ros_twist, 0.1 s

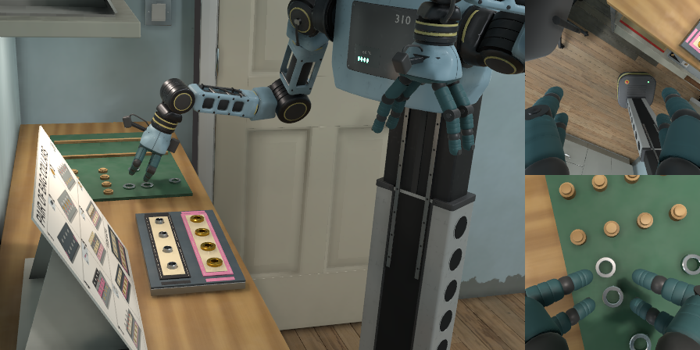R 363 -506 896, 31 -28 -91, -68 -74 -1, 38, tips 19 -27 112, 19 27 112, -19 27 112, -19 -27 112. L 431 289 1209, 0 0 -100, 0 -100 0, 112, tips 19 66 131, 19 -66 131, -19 -66 131, -19 66 131. Base. Camera 1326 814 1494, -68 -65 -34, -70 71 5

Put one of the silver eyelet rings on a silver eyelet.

right_twist: {linear: {x: 0.000, y: 0.000, z: -0.052}, angular: {x: 0.00, y: 0.00, z: 0.00}}
right_gripper: {position: 0.034}
right_thumb: {thumb_x: 0.000, thumb_y: 0.011, thumb_z: -0.010}
right_index: {index_x: 0.000, index_y: -0.017, index_z: -0.011}
right_middle: {middle_x: 0.000, middle_y: -0.016, middle_z: -0.010}
right_ring: {ring_x: 0.000, ring_y: 0.017, ring_z: -0.011}
left_twist: {linear: {x: 0.000, y: 0.000, z: 0.000}, angular: {x: 0.00, y: 0.00, z: 0.00}}
left_gripper: {position: 0.112}
left_thumb: {thumb_x: 0.000, thumb_y: 0.000, thumb_z: 0.000}
left_index: {index_x: 0.000, index_y: 0.000, index_z: 0.000}
left_middle: {middle_x: 0.000, middle_y: 0.000, middle_z: 0.000}
left_ring: {ring_x: 0.000, ring_y: 0.000, ring_z: 0.000}
cmd_vel: {linear: {x: 0.000, y: 0.000}, angular: {z: 0.00}}
